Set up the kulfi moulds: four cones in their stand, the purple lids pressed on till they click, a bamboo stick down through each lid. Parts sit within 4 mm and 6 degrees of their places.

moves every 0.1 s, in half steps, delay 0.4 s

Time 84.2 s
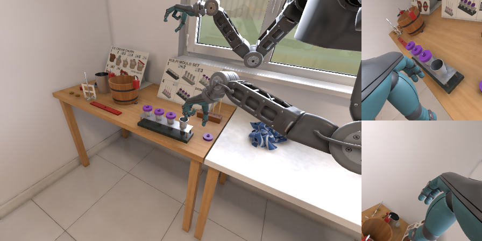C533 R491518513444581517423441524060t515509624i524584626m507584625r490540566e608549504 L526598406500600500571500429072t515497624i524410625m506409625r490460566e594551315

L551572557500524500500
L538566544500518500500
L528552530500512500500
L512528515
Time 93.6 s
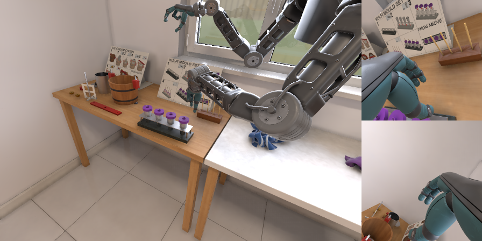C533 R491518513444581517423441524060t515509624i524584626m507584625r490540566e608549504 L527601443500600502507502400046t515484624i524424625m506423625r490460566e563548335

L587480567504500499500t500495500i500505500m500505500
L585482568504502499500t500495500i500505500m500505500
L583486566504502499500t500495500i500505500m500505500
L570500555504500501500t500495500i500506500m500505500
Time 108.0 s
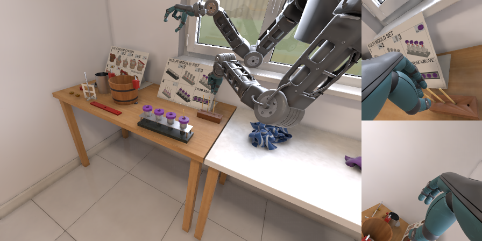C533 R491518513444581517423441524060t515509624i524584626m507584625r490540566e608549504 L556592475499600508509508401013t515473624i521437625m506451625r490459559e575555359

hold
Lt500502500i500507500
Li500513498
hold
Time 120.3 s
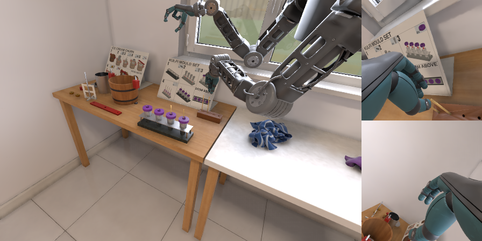C533 R491518513444581517423441524060t515509624i524584626m507584625r490540566e608549504 L552595483499600508507508401014t515474624i521438626m506451625r490459559e571553367

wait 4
L497522509
L496544520501500498500
L499556516e487492513
L498554506e482492503
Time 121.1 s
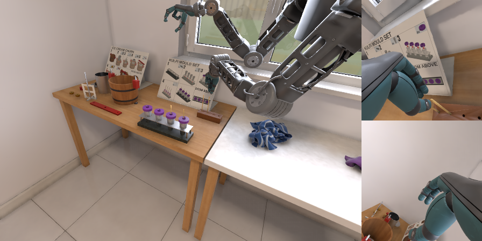C533 R491518513444581517423441524060t515509624i524584626m507584625r490540566e608549504 L552595483499600508507508401009t514475624i520450623m506451625r490459559e571553367

L498538493e489496494
L503516491
L504504489
L503502486
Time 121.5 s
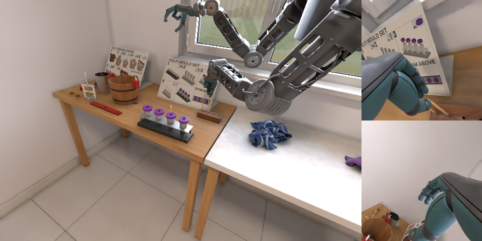C533 R491518513444581517423441524060t515509624i524584626m507584625r490540566e608549504 L552602486500600509507509401009t514475624i520450623m506451625r490459559e570552370

hold
hold
hold
hold
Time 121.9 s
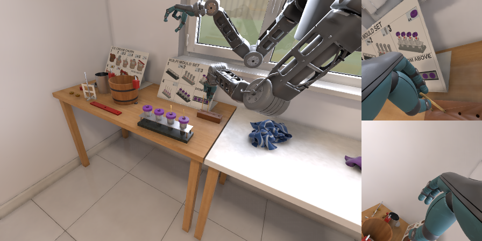C533 R491518513444581517423441524060t515509624i524584626m507584625r490540566e608549504 L552607484500600509507509401009t514475624i520450623m506451625r490459559e569552368

Lt500497500
Lt499499501
Lt499499501
Lt500499501
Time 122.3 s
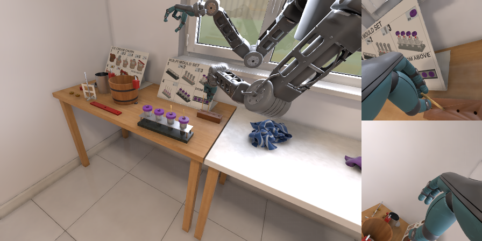C533 R491518513444581517423441524060t515509624i524584626m507584625r490540566e608549504 L552607483500600509507509401009t514475624i520450623m506451625r490459559e569552367

Lt500498501
Lt500497500
Lt501496500
Lt501495499
Lt501495500
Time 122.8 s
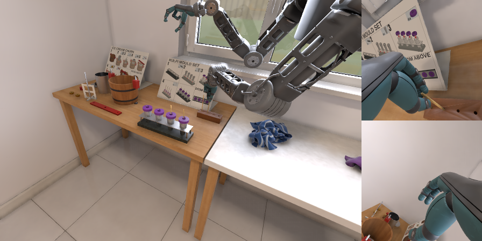C533 R491518513444581517423441524060t515509624i524584626m507584625r490540566e608549504 L552607483500600509507509401007t514473625i520450623m506451625r490459559e569552367

Lt501495500
Li500501500
Lt501493499i500502500
L500496500t501491498
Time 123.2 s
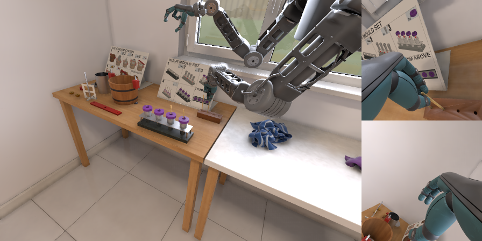C533 R491518513444581517423441524060t515509624i524584626m507584625r490540566e608549504 L552607483500600509507509401003t515468625i520450623m506451625r490459559e569552367

L501476498t501490497
L497452495i500504498
L485430489499496502500
L466422480499492502500i500504498
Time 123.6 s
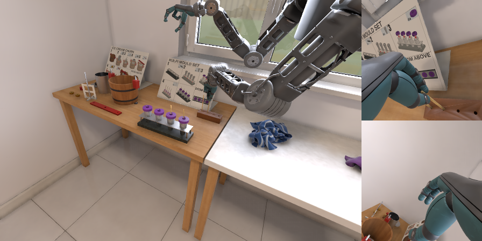C533 R491518513444581517423441524060t515509624i524584626m507584625r490540566e608549504 L552607483500600509507509401000t515465625i521449624m506451625r490459559e569552367

L441434470497488501500t500501500i500502499
L417454459496486501500t500503501
L403468455495486503500t499504501
L401474454495486503500
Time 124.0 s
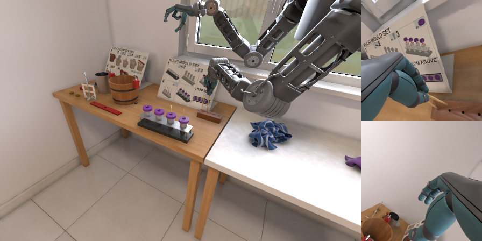C533 R491518513444581517423441524060t515509624i524584626m507584625r490540566e608549504 L550596481499600509509509401000t515461624i521449623m507451625r490459559e568552365

L403476455497486501500t499500500
L401478454497484501500t500498499
L420480463497488501500
L458490482497494501500
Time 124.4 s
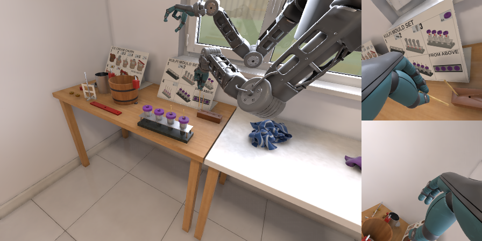C533 R491518513444581517423441524060t515509624i524584626m507584625r490540566e608549504 L532587473497600506518506402000t515464625i521450623m506452624r490459559e561549361

L491498497t501497500
hold
hold
L476484490499496502500t501497499
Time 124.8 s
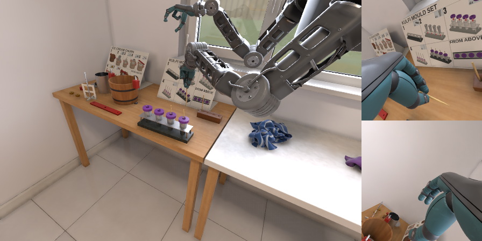C533 R491518513444581517423441524060t515509624i524584626m507584625r490540566e608549504 L514582465496600504527505404000t515463624i521450623m506452624r490459559e555546357

L453470478497492501500t501497499
L422468463496488501500i500501500
L405478456496486501500
L396484452495484503500
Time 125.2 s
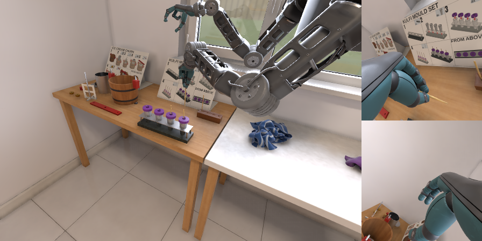C533 R491518513444581517423441524060t515509624i524584626m507584625r490540566e608549504 L514583465496600503528504404000t515462625i521450623m506451624r490459559e555545357

L399488454497484503500
L412494460497486503500
L431502466497490501500
L462504481
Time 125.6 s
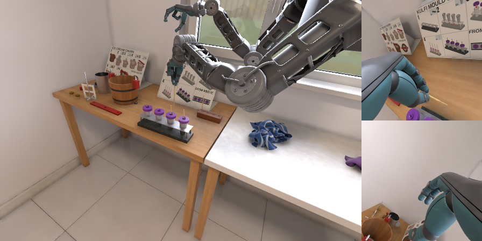C533 R491518513444581517423441524060t515509624i524584626m507584625r490540566e608549504 L497577457495600500536502407000t515462625i521449623m506451625r490459559e549541355

hold
hold
hold
hold
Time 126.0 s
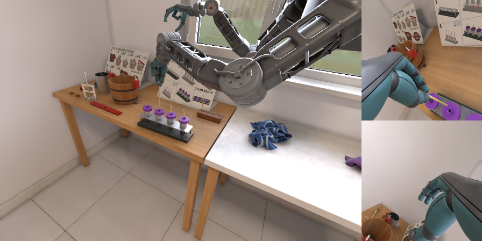C533 R491518513444581517423441524060t515509624i524584626m507584625r490540566e608549504 L480576449494600497544500410000t515462625i521449623m506451625r490459559e544537355

L501502498499500497500
L501504496497500495500
L499508496497500495500
L499514496497500495500
L501516498
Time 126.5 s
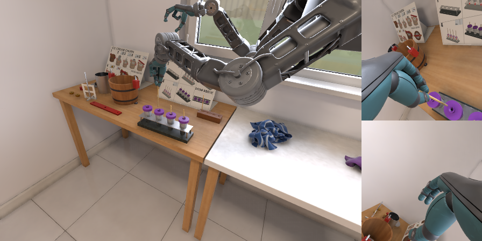C533 R491518513444581517423441524060t515509624i524584626m507584625r490540566e608549504 L480576449493600497544501410000t515462625i521449623m506451625r490459559e544536355

L500516500
L500518500
L501518498
hold
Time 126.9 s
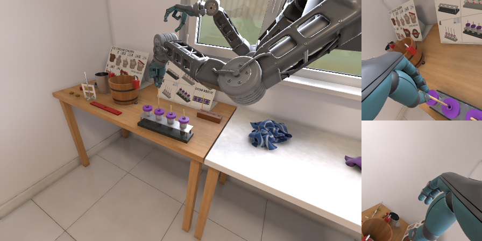C533 R491518513444581517423441524060t515509624i524584626m507584625r490540566e608549504 L480578448497600496544498410000t515462625i521449623m506451625r490459559e544536355

L500504500
hold
hold
L500520500
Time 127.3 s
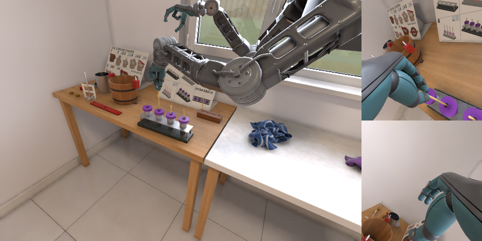C533 R491518513444581517423441524060t515509624i524584626m507584625r490540566e608549504 L480581447497600495544497410000t515462625i521449623m506451625r490459559e544537356

L502544501
L504564499
L504568501
L502568501
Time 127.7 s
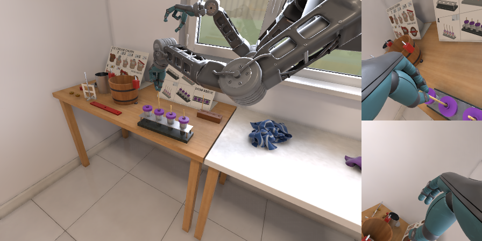C533 R491518513444581517423441524060t515509624i524584626m507584625r490540566e608549504 L480582448497600496544497410000t515462625i521449623m506451625r490459559e544537356

L502562501
L503544499
L502524501
L500510500
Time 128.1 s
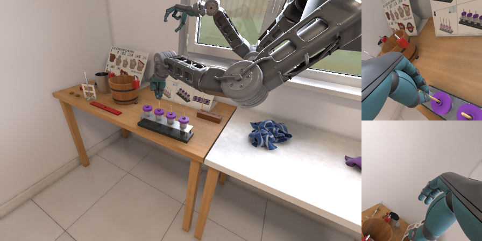C533 R491518513444581517423441524060t515509624i524584626m507584625r490540566e608549504 L481595447497600495544497410000t515462625i521449623m506451625r490459559e547539357

hold
hold
Lt501502499i500498500
hold
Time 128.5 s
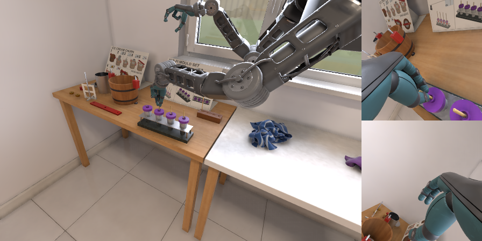C533 R491518513444581517423441524060t515509624i524584626m507584625r490540566e608549504 L481603447497600495544497410000t515462625i521449623m506451625r490459559e548540359

Lt502502499
Lt501504500i500498500
Lt499506501
Lt498507501i500498500
Lt498507501i499498500
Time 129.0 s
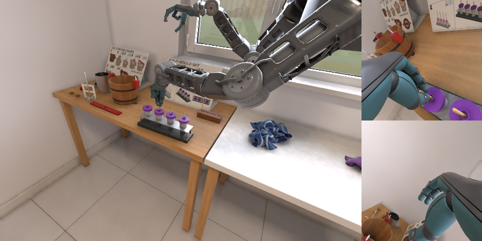C533 R491518513444581517423441524060t515509624i524584626m507584625r490540566e608549504 L481603447497600495544497410000t516463624i521447624m506451625r490459559e548540359

Li500497500
Li500496501
Lt499501500i500496501
Li500496501
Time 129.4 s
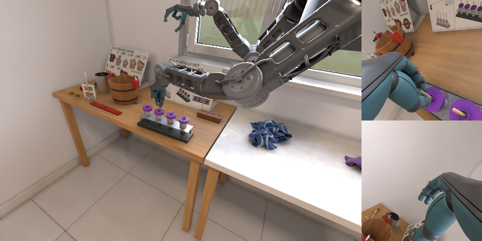C533 R491518513444581517423441524060t515509624i524584626m507584625r490540566e608549504 L481603447497600495544497410006t516470624i521446623m506451625r490459559e548540359

Li500496501
L500498500t500499500i500496501
L500480500
L503460503
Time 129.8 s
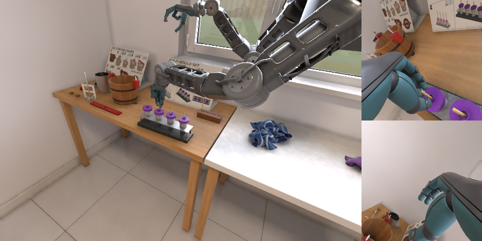C533 R491518513444581517423441524060t515509624i524584626m507584625r490540566e608549504 L481603447497600495544497410012t515473625i521441624m506451625r490459559e548540359

L524448516502506501500
L554450533504512499500
L581466548504516499500
L593486556504516499500
L595496561504516499500
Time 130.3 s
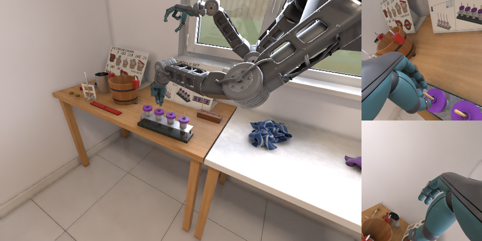C533 R491518513444581517423441524060t515509624i524584626m507584625r490540566e608549504 L481600447497600495544497410013t515473625i521437625m506451625r490459559e548540358

L597500562504516499500
L597498562506518500500
L597500562507518498500
L595500561507518498500
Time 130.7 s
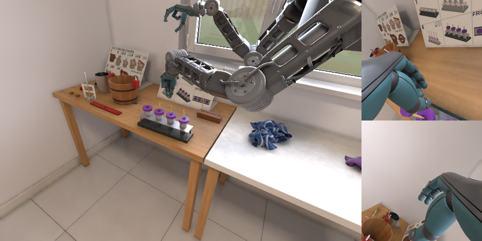C533 R491518513444581517423441524060t515509624i524584626m507584625r490540566e608549504 L496592457497600499535500406013t515472625i521437625m506451625r490459559e551543358

L595502561505516497500
L595502561504516499500
L596506560504516499500
L578516549504514499500
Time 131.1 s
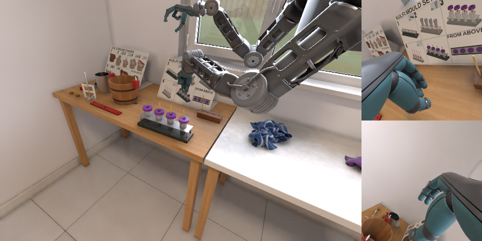C533 R491518513444581517423441524060t515509624i524584626m507584625r490540566e608549504 L513592468497600503525503403013t515472625i521437625m506451625r490459559e557546362

L558522536504510499500e506498519
L530518518e496496507
hold
hold
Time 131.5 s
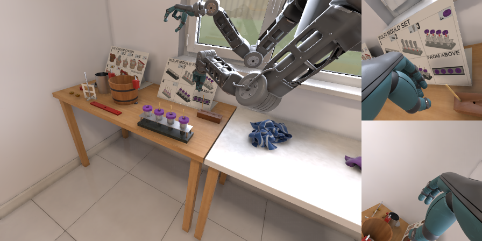C533 R491518513444581517423441524060t515509624i524584626m507584625r490540566e608549504 L534592481498600507513507401013t515472625i521437625m506451625r490459559e563548369

hold
hold
hold
Lt500503500i499512498
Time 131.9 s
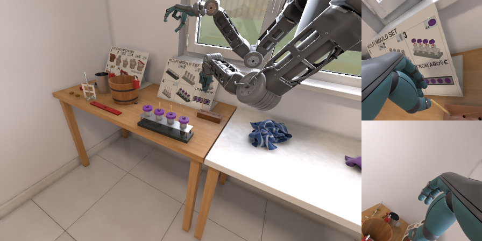C533 R491518513444581517423441524060t515509624i524584626m507584625r490540566e608549504 L544595487499600509507509401013t515472625i521437625m506451625r490459559e563548371

hold
Li500511498
hold
Li500502499
hold
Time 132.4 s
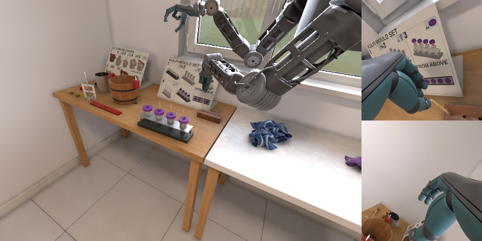C533 R491518513444581517423441524060t515509624i524584626m507584625r490540566e608549504 L544595487499600509507509401011t515474625i521443625m506452624r490459559e563548371

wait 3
L499520510t499501500e489492509
L496542518501502498500e480484516
L497554514e480482516
L499552504500500500500e484488509
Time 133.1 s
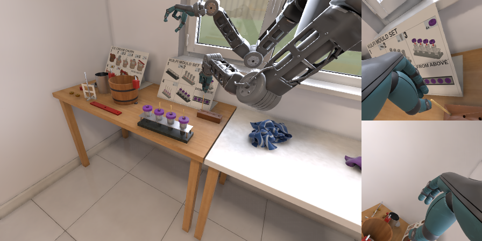C533 R491518513444581517423441524060t515509624i524584626m507584625r490540566e608549504 L544595487499600509507509401009t515475625i521450622m506452624r490459559e563548371

L502536494e490496499
L501516490
L502502488
L502502488
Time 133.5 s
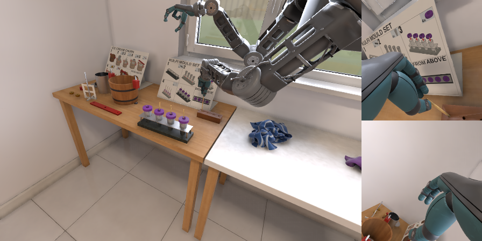C533 R491518513444581517423441524060t515509624i524584626m507584625r490540566e608549504 L543604490500600509507509401010t514476625i521450622m506451624r490459559e560546374

L501500492
L501500496
hold
hold
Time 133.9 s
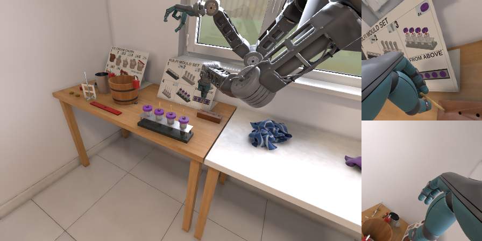C533 R491518513444581517423441524060t515509624i524584626m507584625r490540566e608549504 L543607488499600509507509401010t514476625i521450622m506451624r490459559e559545372

Lt501496500
Lt500498501
Lt500498501
Lt500497500
Lt500494499
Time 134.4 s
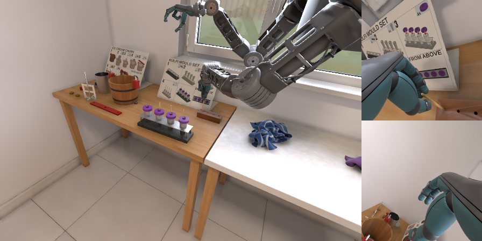C533 R491518513444581517423441524060t515509624i524584626m507584625r490540566e608549504 L544607487499600509507509401010t514476625i521450622m506451624r490459559e559546371

Lt501494499
Lt501495500
Lt501496500
Lt501496500
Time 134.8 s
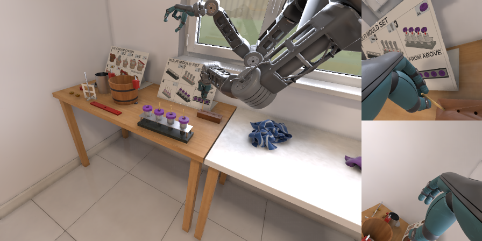C533 R491518513444581517423441524060t515509624i524584626m507584625r490540566e608549504 L544607487499600509507509401006t514472625i521450622m506451624r490459559e559546371

Lt501494499i500501500
Lt501493499i500502500
Lt501492498
L500496500
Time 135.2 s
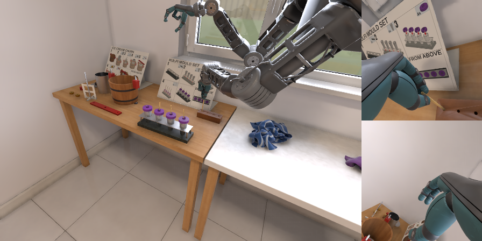C533 R491518513444581517423441524060t515509624i524584626m507584625r490540566e608549504 L544607487499600509507509401001t515467625i521450623m506451625r490459559e559546371

L500478500
L499456497t502496498
L488434492500496500500
L471424486498490499500
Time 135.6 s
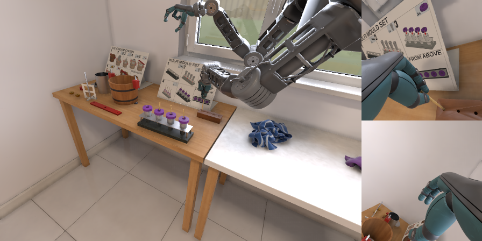C533 R491518513444581517423441524060t515509624i524584626m507584625r490540566e608549504 L544607487499600509507509401000t515463625i521449624m507451625r490459559e559546371

L442434477498484499500
L420454469498482499500
L407470463496480499500
L403476463496480501500
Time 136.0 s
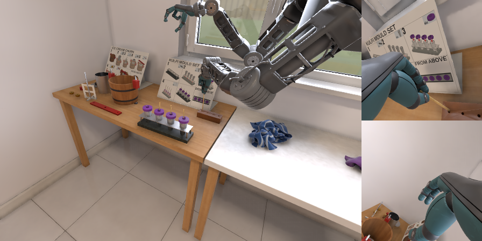C533 R491518513444581517423441524060t515509624i524584626m507584625r490540566e608549504 L542597486499600509509509401000t516462624i521449624m507451625r490459559e557545369

L402480465497480501500
L403480463497480501500
L403480463496480499500
L403480463496480499500
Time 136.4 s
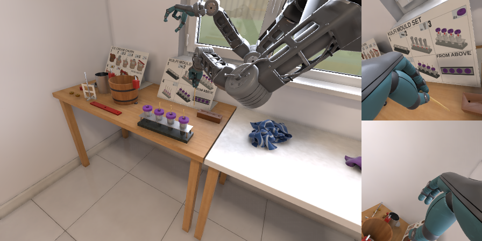C533 R491518513444581517423441524060t515509624i524584626m507584625r490540566e608549504 L528588480499600507520507402000t516462624i521449624m507451625r490459559e552542365

L402480465497480501500
L403480463497480501500
L403480463497480501500
L402478465497480501500
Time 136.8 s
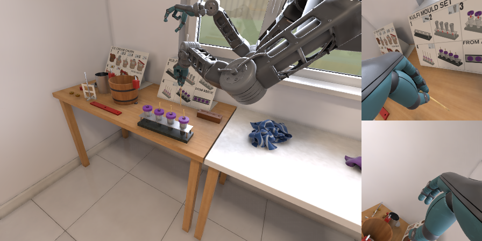C533 R491518513444581517423441524060t515509624i524584626m507584625r490540566e608549504 L505583472498600504536505407000t516462624i521449624m507451625r490459559e547539363

L404480466497480501500
L406482466498480499500e472462514
L420490469498484499500
L436496477497488501500
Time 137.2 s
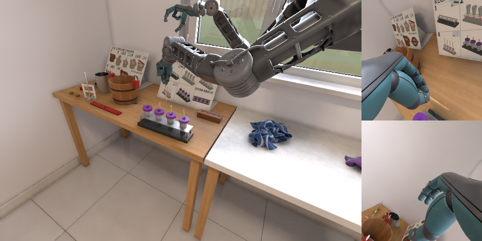C533 R491518513444581517423441524060t515509624i524584626m507584625r490540566e608549504 L487580465497600502547503412000t516462624i521449624m507451625r490459559e542534363

L466500487
L489500496
hold
hold
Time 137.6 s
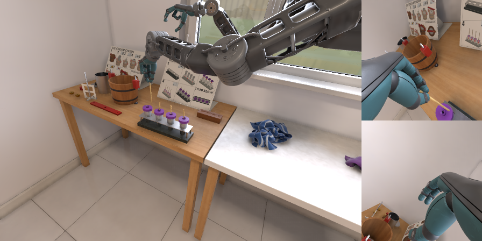C533 R491518513444581517423441524060t515509624i524584626m507584625r490540566e608549504 L466576457497600500560502420000t516462624i521449624m507451625r490459559e537526366

hold
hold
L501502498504500501500
L500504494505500504500
L501508492504500506500
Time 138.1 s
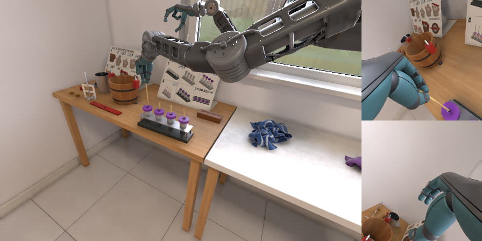C533 R491518513444581517423441524060t515509624i524584626m507584625r490540566e608549504 L463576456497600500561501421000t516462624i521449624m507451625r490459559e536525367

L500510494504500506500
L499514497
L498516499
L500518500
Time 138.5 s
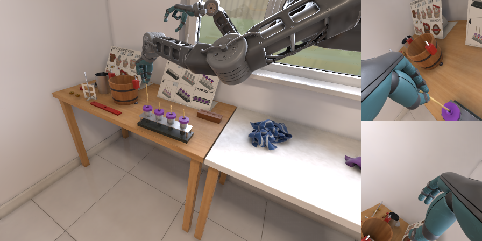C533 R491518513444581517423441524060t515509624i524584626m507584625r490540566e608549504 L463577456495600502561504421000t516462624i521449624m507451625r490459559e536526366

L502516501
L500512500
hold
L500500500
